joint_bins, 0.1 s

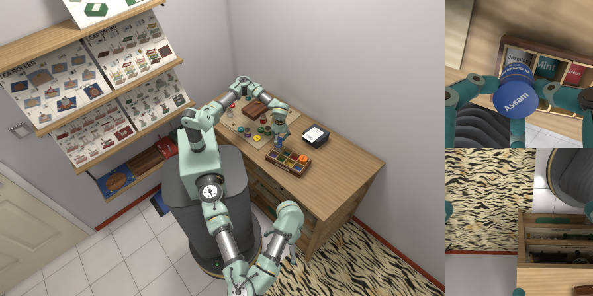R joints 90 85 -67 131 -126 136 88, 299 -399 259, 0 0 -100, 0 100 0, 142, tips 0 -82 147, 71 41 147, -71 41 147. L joints 91 46 -95 111 -124 104 26, 463 224 136, -1 0 -100, 99 -10 -1, 41, tips 0 26 145, 27 -15 146, -25 -16 146. Torso joints 352. Base. Camera 134 -742 1306, -1 65 -76, 98 -16 -14

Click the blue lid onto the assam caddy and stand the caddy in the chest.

129 128 128 128 128 129 127 255 128 128 128 128 128 128 128 128 128 129 115 128 118 129 128 131 46 128 128 128 128 128 128 128 128 128 127 128 128 128
